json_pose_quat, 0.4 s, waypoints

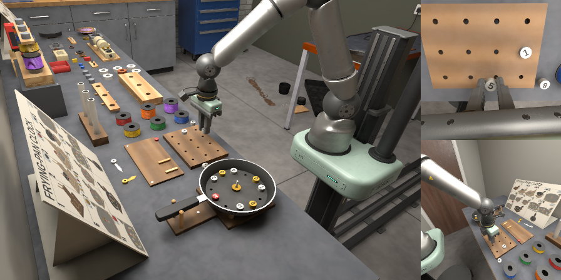R 441 -224 53, 1 -1 -100, 8 -100 1, 18. Camera 915 482 600, -48 -67 -57, -84 54 6
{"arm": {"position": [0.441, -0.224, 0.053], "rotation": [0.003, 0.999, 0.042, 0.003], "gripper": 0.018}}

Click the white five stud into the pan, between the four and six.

{"arm": {"position": [0.446, -0.073, 0.091], "rotation": [0.003, 0.984, 0.178, 0.000], "gripper": 0.000}}
